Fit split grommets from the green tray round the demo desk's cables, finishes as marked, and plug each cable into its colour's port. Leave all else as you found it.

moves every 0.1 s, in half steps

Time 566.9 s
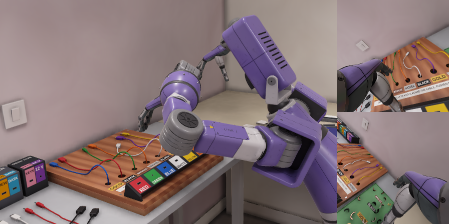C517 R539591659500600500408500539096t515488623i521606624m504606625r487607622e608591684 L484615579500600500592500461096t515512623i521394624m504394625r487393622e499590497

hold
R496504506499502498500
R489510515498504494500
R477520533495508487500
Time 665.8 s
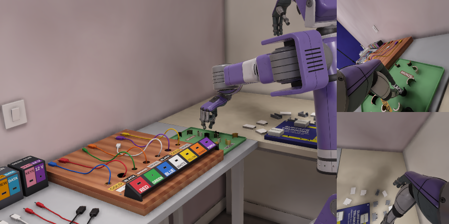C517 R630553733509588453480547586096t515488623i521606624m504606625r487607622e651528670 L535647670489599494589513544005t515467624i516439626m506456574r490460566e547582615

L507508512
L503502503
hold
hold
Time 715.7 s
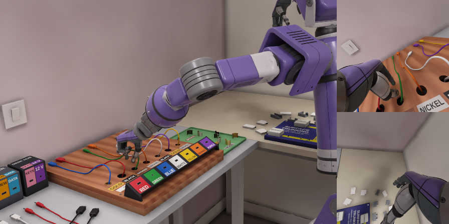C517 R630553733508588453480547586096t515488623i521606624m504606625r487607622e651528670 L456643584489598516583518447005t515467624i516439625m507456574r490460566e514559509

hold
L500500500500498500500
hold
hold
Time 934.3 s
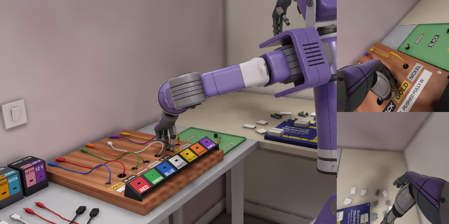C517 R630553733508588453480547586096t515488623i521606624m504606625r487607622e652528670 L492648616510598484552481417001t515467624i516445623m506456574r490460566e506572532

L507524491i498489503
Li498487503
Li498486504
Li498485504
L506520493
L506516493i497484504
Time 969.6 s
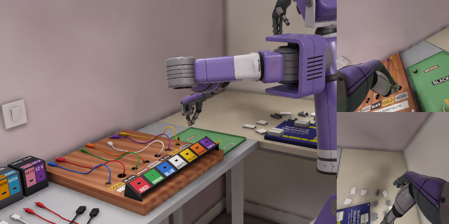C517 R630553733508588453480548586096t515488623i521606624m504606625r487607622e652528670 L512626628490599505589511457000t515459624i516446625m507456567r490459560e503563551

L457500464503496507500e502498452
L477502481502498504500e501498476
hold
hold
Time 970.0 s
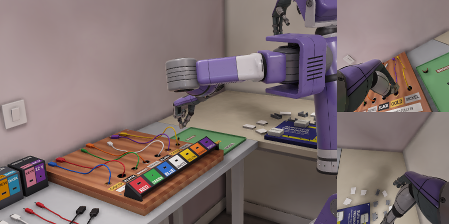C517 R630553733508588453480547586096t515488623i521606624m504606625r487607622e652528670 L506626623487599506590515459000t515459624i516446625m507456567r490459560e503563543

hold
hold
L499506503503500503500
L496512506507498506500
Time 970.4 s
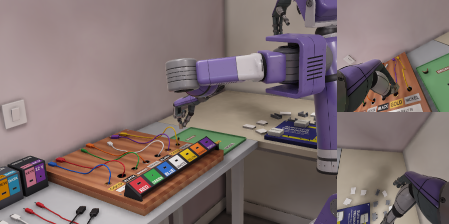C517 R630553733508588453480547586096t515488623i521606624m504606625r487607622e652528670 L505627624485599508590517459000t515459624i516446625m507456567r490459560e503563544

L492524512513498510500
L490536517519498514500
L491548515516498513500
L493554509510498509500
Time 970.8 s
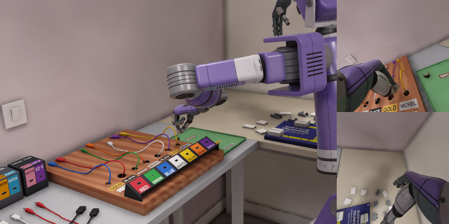C517 R630553733508588453480547586096t515488623i521606624m504606625r487607622e652528670 L503635627477596518589529463000t515459624i516446625m507456567r490459560e503568546

L497558508
L498556505502500499500e503520518
L498540510501500491500
L497520514498500486500
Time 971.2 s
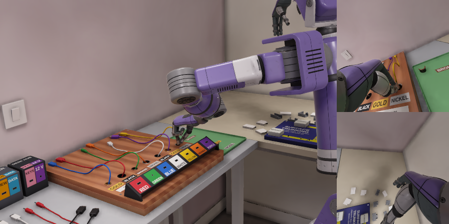C517 R630553733508588453480547586096t515488623i521606624m504606625r487607622e652527670 L503645629480596519590526464000t515459624i516446625m507456567r490459560e504572550

L498506512499500487500
L499500507
L499500503499500498500
L499500503499500498500
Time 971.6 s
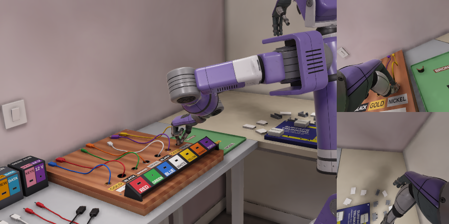C517 R630553733508588453480547586096t515488623i521606624m504606625r487607622e652528670 L503646630484597518591522464000t515459624i516446625m507456567r490459560e504572551

hold
hold
hold
L503500501494496502500
L502502504489492505500
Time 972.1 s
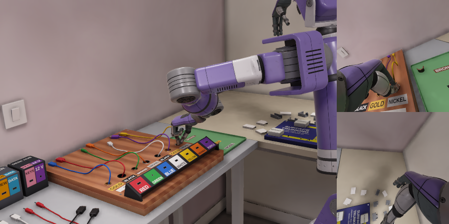C517 R630553733508588453480547586096t515488623i521606624m504606625r487607622e652528670 L503646631483597516591521465000t515459624i516446625m507456567r490459560e504572553

L502504504
hold
L497502499
L496502500501500497500
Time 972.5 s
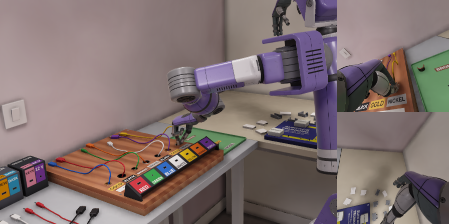C517 R630553733508588453480547586096t515488623i521606624m504606625r487607622e652528670 L502646631482597513592522466000t515459624i516446625m507456567r490459560e504573554

L496502500505498496500
L497502499507498497500
L498502496508500499500
L498502496506500500500
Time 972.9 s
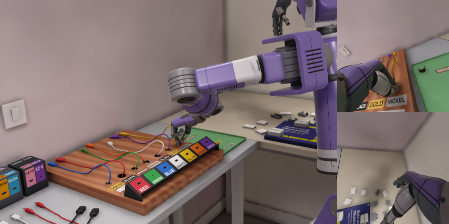C517 R630553733508588453480547586096t515488623i521606624m504606625r487607622e652528670 L502647631484597517592521468000t515459624i516446625m507456567r490459560e504573552

L498502496503500503500
L499502498502500504500
L500504500502500504500
L503504501500500504500
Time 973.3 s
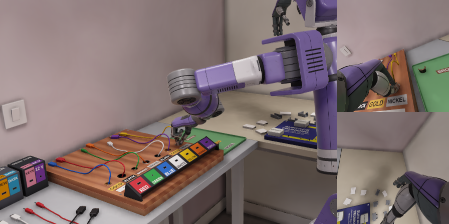C517 R630553733508588453480547586096t515488623i521606624m504606625r487607622e652528670 L502647630482596520592524468000t515459624i516446625m507456567r490459560e504574552

L503504503492500506500
L503502507482500503500
L499502507478500494500
L498502505479502485500e499480518
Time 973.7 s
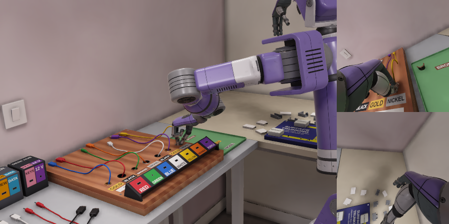C517 R630553733508588453480547586096t515488623i521606624m504606625r487607622e652528670 L502648631481598509592521466000t515459624i516446625m507456567r490459560e505573556

L497502503480502478500
L497502503482500473500
L496504502483500468500
L496504502483500470500
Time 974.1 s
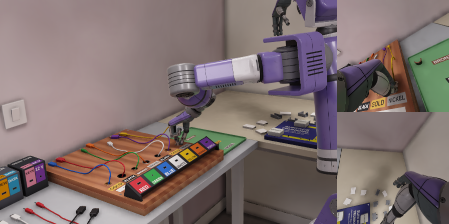C517 R630553733508588453480547586096t515488623i521606624m504606625r487607622e652527670 L502648631501600495593498464000t515459624i516446625m507456567r490459560e504570558

L499502503491500482500
L501502502495500493500
hold
hold
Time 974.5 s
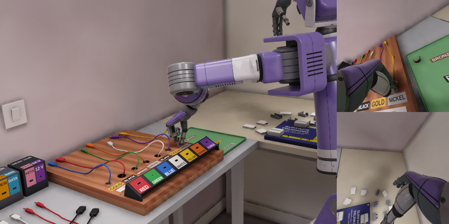C517 R630553733508588453480547586096t515488623i521606624m504606625r487607622e652528670 L502648631508599490593489464000t515460624i516446625m507456567r490459560e504569559

hold
Lr500499499
Lt501497499i501503499m500500501r500500501
Lt501503500i500497500m500501503r500501504
Lt500507500i499494500m500502505r500501506
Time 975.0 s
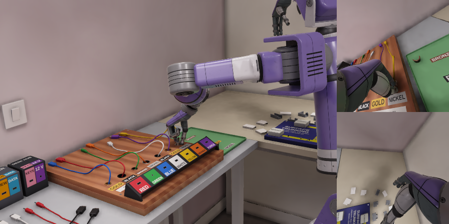C517 R630553733508588453480547586096t515488623i521606624m504606625r487607622e652527670 L502648631508599490593489464000t515462624i516445625m507457569r490459562e504569559

Lt500507500i499493500r500501505
Li499493500m500500502
Lt500502500m500499502
Li499493502
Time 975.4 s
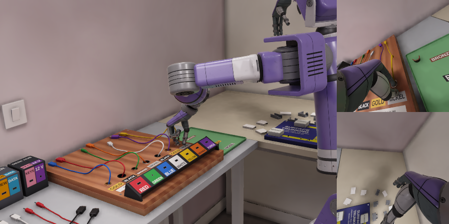C517 R630553733508588453480547586096t515488623i521606624m504606625r487607622e652527670 L503648631508599490593489464003t515468624i516442624m507457573r490460566e504569559

hold
L498500501i499493502m499499501
L496500502i499493502
L496498502i498492502
L497496503
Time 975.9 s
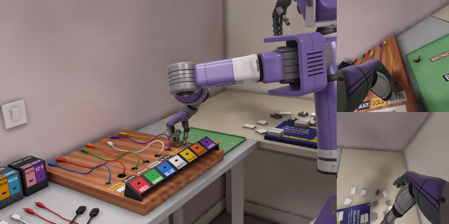C517 R630553733508588453480547586096t515488623i521606624m504606625r487607622e652528670 L503648631509599490593488464004t515468624i516441625m506456574r490460566e504569558

L497494503
L497490503i499492501
L497482503
L498478501
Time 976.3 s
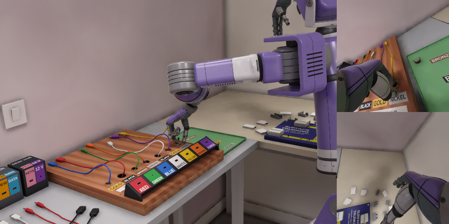C517 R630553733508588453480547586096t515488623i521606624m504606625r487607622e652527670 L503646631508599490593488464007t515468624i515435626m506456574r490460566e504568558

L505478496
L510484494i500503500
L510492494i500505499
L508496494i500505499
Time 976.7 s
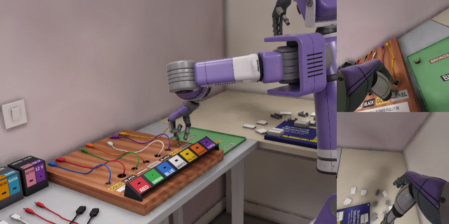C517 R630553733508588453480547586096t515488623i521606624m504606625r487607622e652527670 L504643630508599490593489464006t515468624i515437626m506456574r490460566e504567557

hold
L502500499
Li500501500
hold
Lt500498500i500502500
L498502501501502497500t500495500i500505500
L496504502501506497500i501505500
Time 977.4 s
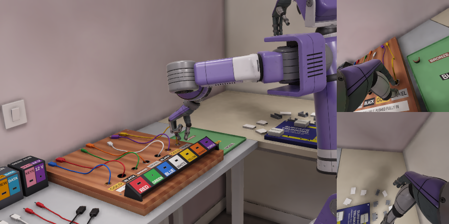C517 R630553733508588453480547586096t515488623i521606624m504606625r487607622e652527670 L505643630509599490592488464002t515466624i516441626m506456574r490460566e504567556

L493506503503512497500t500495500i501505500
L491510504504516494500t500495500i501505500
L486512503504518494500t500495500i500505500
L487512505504518494500e498498486
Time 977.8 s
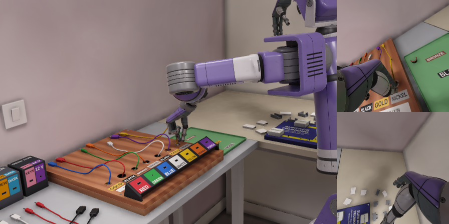C517 R630553733508588453480547586096t515488623i521606624m504606625r487607622e652527670 L503645631511599491587486454000t515460625i516447626m506456574r490460566e504567553

L491512504502512495500t501495498i501507498m500500499r500500499e499498492
L496512502t500494498m501500497r500500497e499500498
L498510501
L498506501t501490497i502509497m500500497r500500497
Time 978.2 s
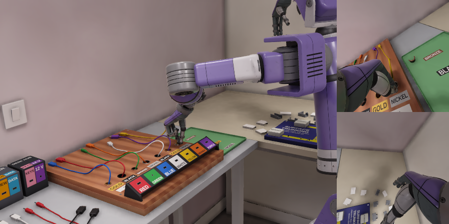C517 R630553733508588453480547586096t515488623i521606624m504606625r487607622e652528670 L502647631513599492584484449000t515460625i517449626m506456572r490460563e504567553

L498506501t502485495i503514495m500500497r500500497
L498508501m500500497r500500497
L500508500i501514494m500500497r500500497
L504508500502502499500t501485495m500500497r500499497
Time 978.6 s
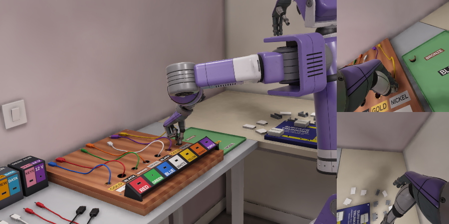C517 R630553733508588453480547586096t515488623i521606624m504606625r487607622e652528670 L501648631513599491585485449000t515458624i522450625m506456568r490460560e504568553

Lm500500497
L507506501m500500497r500499498
Lm500500497r500499498
Lm500499498r500499499
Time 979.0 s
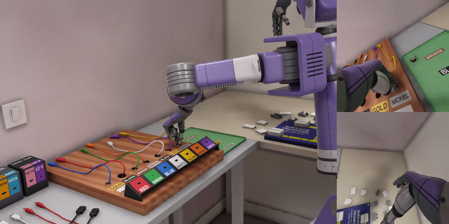C517 R630553733508588453480547586096t515488623i521606624m504606625r487607622e652528670 L501649631513599492584485449000t516458625i523450626m506456564r490458557e504568552

Lr500499499
Lm500499499r500499499
hold
L508504503t500492497i496509496m500501502r500500502
L508500503t500502499i495499499m500502507r500501505
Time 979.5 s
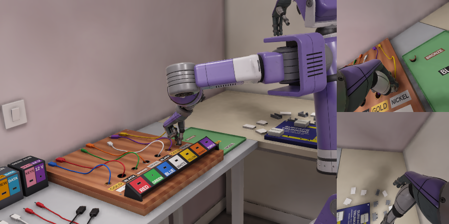C517 R630553733508588453480547586096t515488623i521606624m504606625r487607622e652528670 L501649631513599492584485448000t515458624i521450626m506455563r490457556e504568553

L505492502t500509500i495490500m500501506r500504507
L502484499i497490500m500501508r500502508
L503484497498500496500t500506500i497490500m500500506r500501506
L508492494496500495500i498493500m500500503
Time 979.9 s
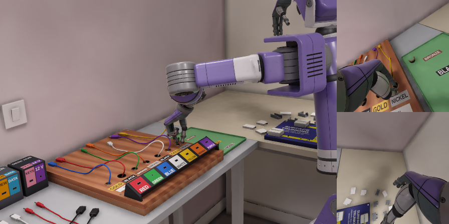C517 R630553733508588453480547586096t515488623i521606624m504606625r487607622e652528670 L502646631514599492584484448003t515466624i516440625m506457573r490460565e504567552

L510500494496500495500m500499501
L511504495498500494500i500501500
L507510495
L503514497499500498500
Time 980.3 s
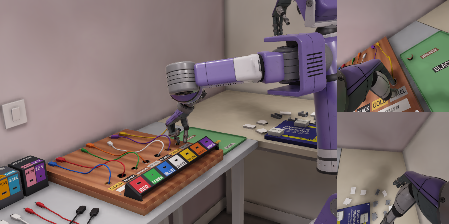C517 R630553733508588453480547586096t515488623i521606624m504606625r487607622e652528670 L504647630517598490583480449005t515467624i515438625m506456574r490460566e503567552

L500516500
L500518500
L502522499i500499501
L505524496
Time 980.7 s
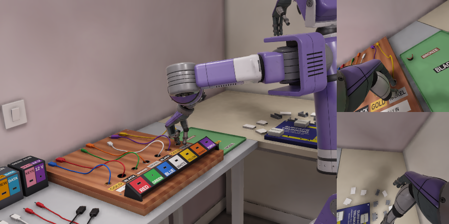C517 R630553733508588453480547586096t515488623i521606624m504606625r487607622e652528670 L504648630517598490583481448003t515467624i516442624m506456574r490460566e504568552

L504522494i499496502
L506522493i499494502
hold
Li499495501
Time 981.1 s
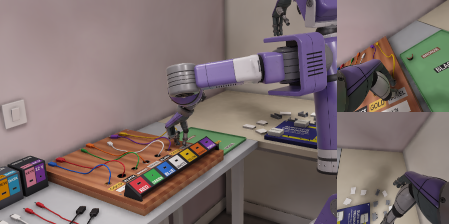C517 R630553733508588453480547586096t515488623i521606624m504606625r487607622e652528670 L503649630517598491584481448003t515467624i516441625m506456574r490460566e504569552

Lr500499500
Li499495502
Li499495502
L506514493i499494502
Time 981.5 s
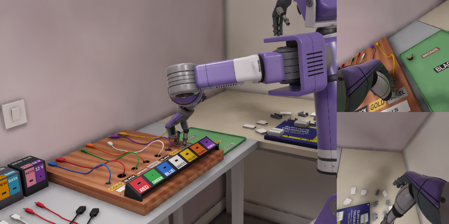C517 R630553733508588453480547586096t515488623i521606624m504606625r487607622e652528670 L503649630516598491584481448004t515467624i515440626m506456574r490459566e504569552

L504510494r500500499
L505500496
L503490497e499488503
L503482503i500498500
